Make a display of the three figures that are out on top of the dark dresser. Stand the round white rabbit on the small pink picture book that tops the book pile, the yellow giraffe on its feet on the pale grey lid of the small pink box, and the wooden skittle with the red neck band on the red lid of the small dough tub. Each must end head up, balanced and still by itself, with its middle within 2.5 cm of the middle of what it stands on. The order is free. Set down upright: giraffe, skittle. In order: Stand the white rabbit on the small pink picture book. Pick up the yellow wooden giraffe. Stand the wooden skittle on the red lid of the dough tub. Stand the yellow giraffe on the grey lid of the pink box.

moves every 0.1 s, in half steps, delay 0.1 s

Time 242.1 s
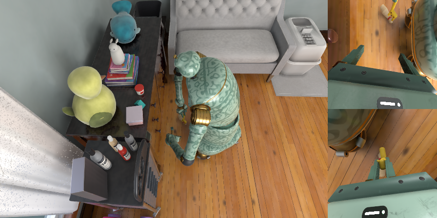C558 R520912487520595476427498432017e508798538 L497888423515583554596500472099e515800341

R501496502498466501500e498500496
R500496500499466503500
R499496498499466503500e492500493
R499496498498466501500e498502495
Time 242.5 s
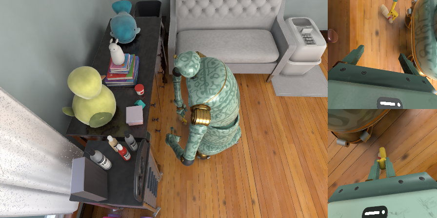C558 R520911487525595481447497415017e506798536 L497888423515583554596500472099e515800341

R500496500498468501500
R500496500499468503500e494500492
R500496500498466501500
R500496500496466502500e499502492
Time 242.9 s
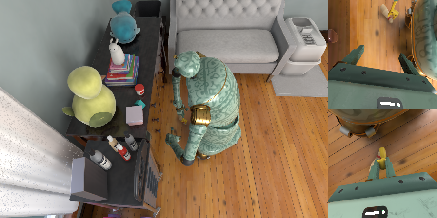C558 R520910487528595487470495405017e504798534 L497888423515583554596500472099e515800341

R498496501496466502500e505504496
R501498502499468503500
R500498500499468503500
R500496500498466501500
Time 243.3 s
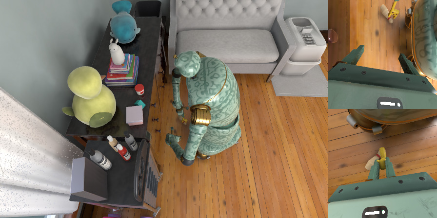C558 R520910487530595492496493400017e504798532 L497888423515583554596500472099e515800341

R500496500498466501500
R499498498499466503500e498504490
R499498498499466503500e506506493
R499498498498466501500
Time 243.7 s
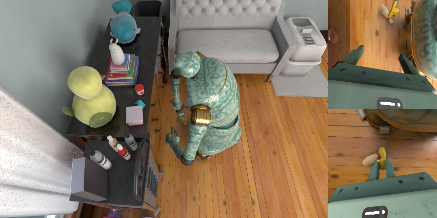C558 R519909487530595499522492403017e502798530 L497888423515583554596500472099e515800341

R499498498498466501500
R500500496498468501500
R503508488498476501500
R510518478498486501500e517520475
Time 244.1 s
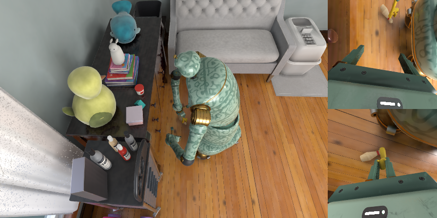C558 R519909487529595505543491410017e502799527 L497888423515583554596500472099e515800341

R516528477e532528475
R520534480501498502500e533528470
R518530481e525520469
R513522485
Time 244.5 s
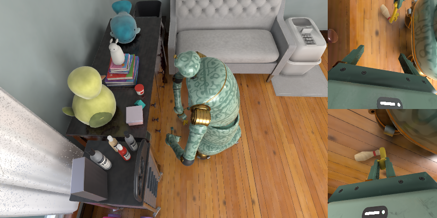C558 R522914483529595507551491415017e507804520 L497888423515583554596500472099e515800341

R507512492
hold
hold
hold
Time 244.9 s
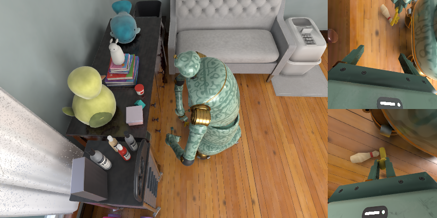C558 R524919480528596507552491415017e509806517 L497888423515583554596500472099e515800341

hold
R498504501
R497508499
R497510499
R498510501
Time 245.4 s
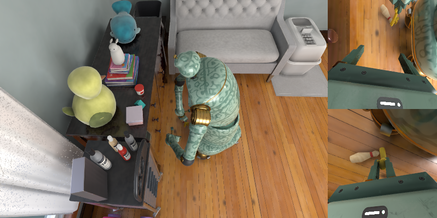C558 R524920480528596507552491415017e510807516 L497888423515583554596500472099e515800341

R498510501
R499510498
R499510498
R498510501
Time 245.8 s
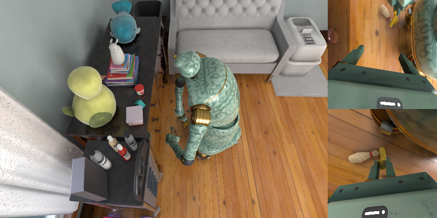C558 R524922480528596507552491415017e511808513 L497888423515583554596500472099e515800341

R498510501
R499510498
R500510500
R501510502
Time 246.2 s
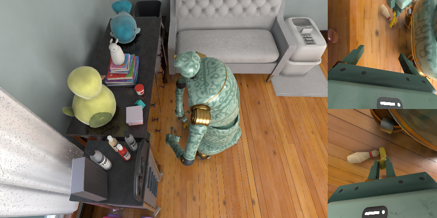C558 R523925480528596507552491415017e513809510 L497888423515583554596500472099e515800341

R500508500
R499506498
R500504500
R501504502
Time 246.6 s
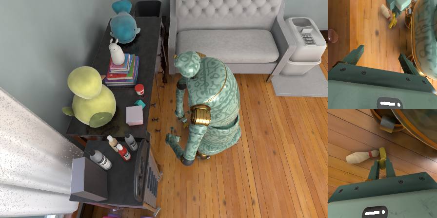C558 R523927480528596507552491415017e514809508 L497888423515583554596500472099e515800341

R500504500
R500504500
R500504500
R499504498
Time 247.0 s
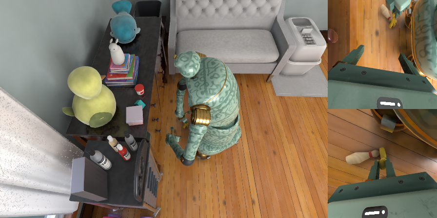C558 R523928480528596507552491415017e516810507 L497888423515583554596500472099e515800341

R500500500
hold
hold
hold
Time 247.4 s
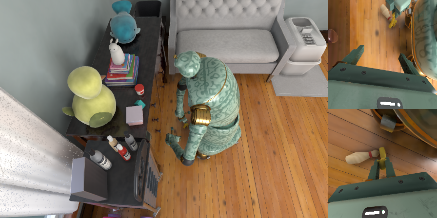C558 R523928480528596507552491415017e516810506 L497888423515583554596500472099e515800341

hold
hold
R500498500
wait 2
R497498499501498502500
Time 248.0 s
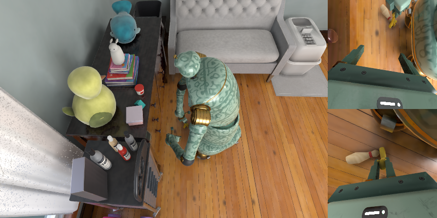C558 R523928480528596507552491415017e516810507 L497888423515583554596500472099e515800341

R496498502503498503500
R494498505505498502500
R493500508505498502500
R494500511506500504500
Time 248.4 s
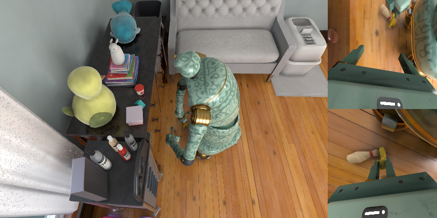C558 R522927481527596510553494415017e515810506 L497888423515583554596500472099e515800341

R495500513506500504500
R493500514506500504500
R492500512
R492498512503500503500
